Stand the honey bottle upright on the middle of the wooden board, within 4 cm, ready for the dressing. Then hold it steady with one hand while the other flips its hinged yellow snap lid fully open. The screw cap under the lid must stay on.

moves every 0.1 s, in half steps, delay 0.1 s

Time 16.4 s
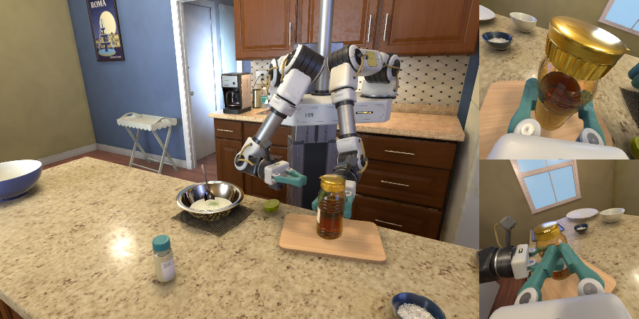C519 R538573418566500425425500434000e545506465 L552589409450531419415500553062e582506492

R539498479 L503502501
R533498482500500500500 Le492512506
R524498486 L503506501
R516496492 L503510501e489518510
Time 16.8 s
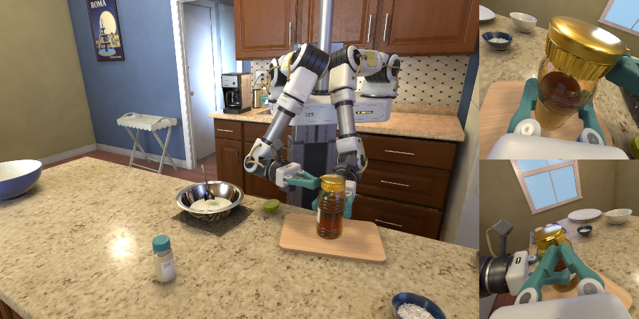C519 R546573413566500425425500434000e548505466 L552589409449531419415500553062e581506492

R509490496 L504512503e489520510
R505484497 L504516503499500498500e491520509
R505480497 L501518502e491522509
R507476497 L502522504e491524509
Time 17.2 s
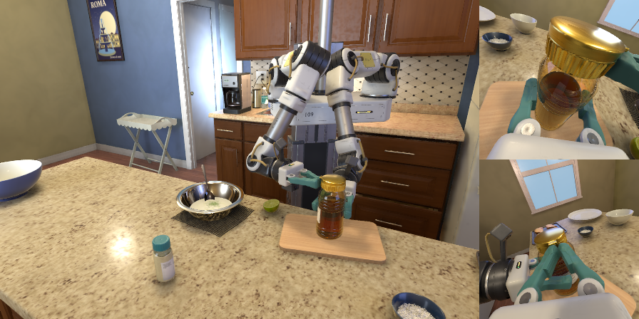C519 R547572413566500425425500434000e549503466 L552589409449530419415499553062e579508494

R507472497
R505468497 L502524504
R506474495 L502522504
R505476493 L502520504
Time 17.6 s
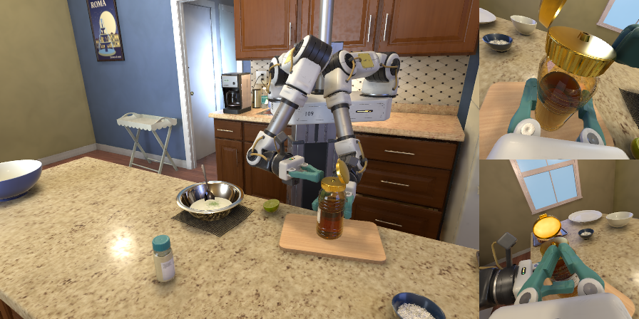C519 R547567413566500425425500434000e550500466 L552589409449528419415500553062e578510495

R503486496
hold
hold
hold
hold
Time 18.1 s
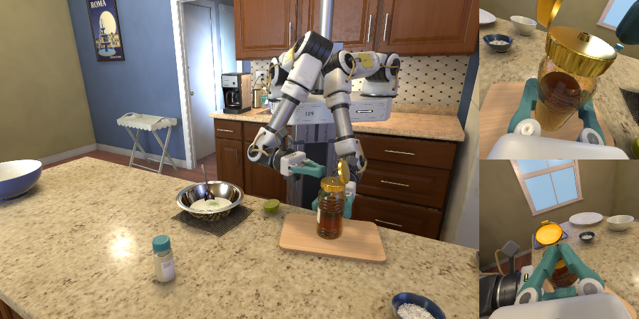C519 R548565412566500425425500434000e551497467 L552589409449528419415501553062e578510496

hold
R501500497
R500502496
hold
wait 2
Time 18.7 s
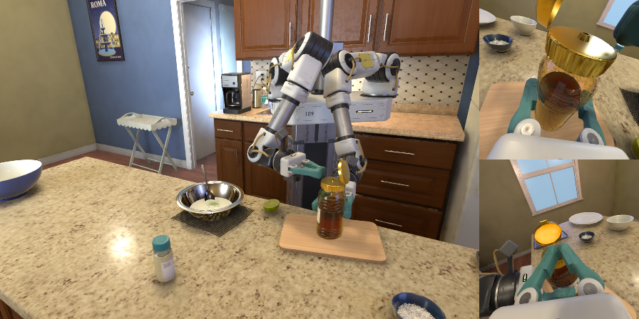C519 R547565412566500425425500434000e551498467 L552589409449528419415501553062e578510496

R515490490511496508500 L503512501
R529482482519492517500 L504506503
R539482479521490521500
R541486478522492523500
